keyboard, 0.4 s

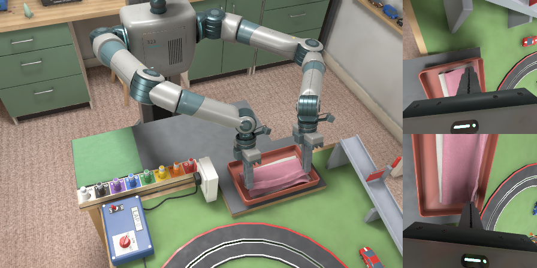R 187 1081 718, 13 93 -35, 30 -37 -88, 2. L 412 1083 795, 12 93 -35, 31 -37 -88, 2. Camera 1130, 1 75 66, 100 -1 0

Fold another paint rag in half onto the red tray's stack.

R> a3 r9 w6 x1 L> a2 r8 w6 x1
